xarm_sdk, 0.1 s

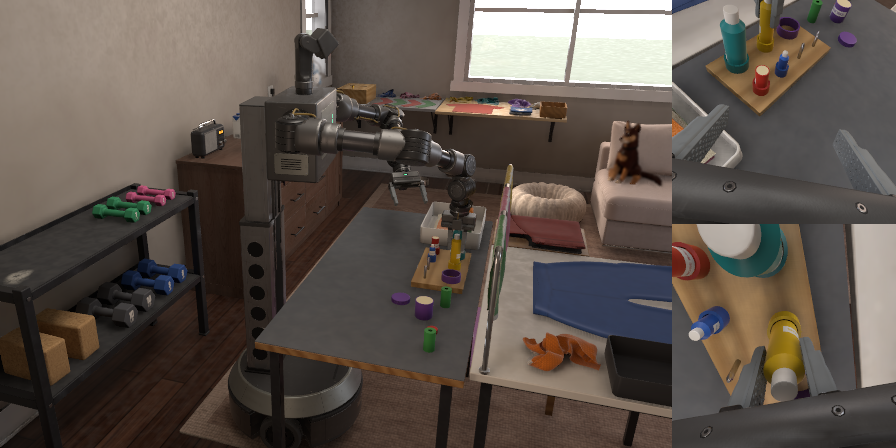R 609 -118 105, 0 0 -100, 99 -14 0, 33. L 434 113 179, 32 -71 -63, -91 -41 0, 107. Base. Camera 524 -2008 906, -16 92 -36, 98 18 1
right.set_servo_cartesian([608.6, -117.5, 104.6, -179.8, -0.1, 81.7])
right.set_gripper_position(253)
left.set_servo_cartesian([434.3, 112.8, 179.0, -179.8, -50.8, -66.1])
left.set_gripper_position(830)
base.move(0.0, 0.0, 0.0)

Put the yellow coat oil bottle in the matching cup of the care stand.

right.set_servo_cartesian([608.6, -117.4, 103.6, -179.9, -0.1, 81.7])
right.set_gripper_position(212)
left.set_servo_cartesian([434.2, 112.7, 179.1, -179.7, -50.8, -66.1])
base.move(0.1, 0.0, 0.0)
